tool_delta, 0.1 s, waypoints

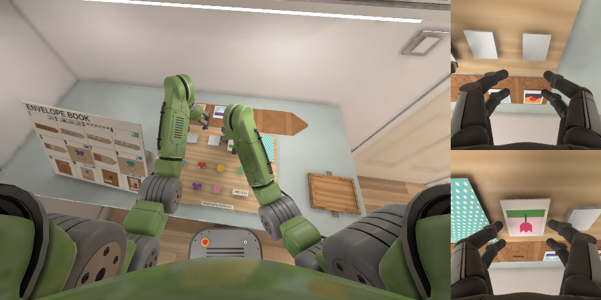R 51 640 425, 5 94 34, -99 0 14, 74, tips 18 -45 146, 18 44 146, -18 45 146, -18 -45 146. L -128 606 483, 4 96 27, -99 1 12, 58, tips 19 37 147, 18 -37 147, -18 -37 146, -18 37 147. Base. Head 0 60. Camera 681, 0 87 50, 100 0 0

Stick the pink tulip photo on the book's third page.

R500500501500500500500t500500500i500500500m500500500r500500500 L509505501500502500500t500500500i500500500m500500500r500500499 B500500500 E501495
